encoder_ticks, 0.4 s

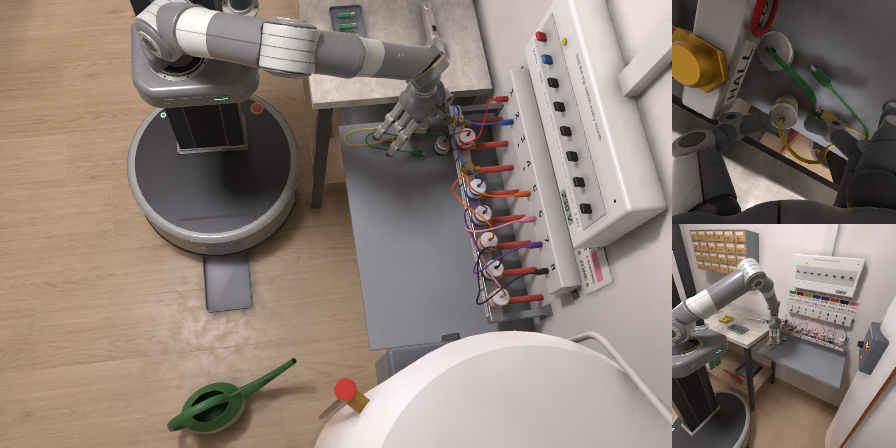R joints -44 53 46 97 141 -50 9, 195 605 56, 1 16 -99, 46 -88 -13, 51, tips 0 -38 160, 30 124 157, 0 36 162, -30 124 157. Torso joints 736. Base. Camera 955 191 1597, -30 9 -95, 11 99 6
1545,2648,2566,3150,3656,1476,2145,51,0,-38,160,30,124,157,0,36,162,-30,124,157,736,0,0,2048

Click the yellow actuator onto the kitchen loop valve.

1532,2672,2547,3144,3626,1501,2154,50,0,-38,160,30,124,157,0,36,162,-30,124,158,736,0,0,2048
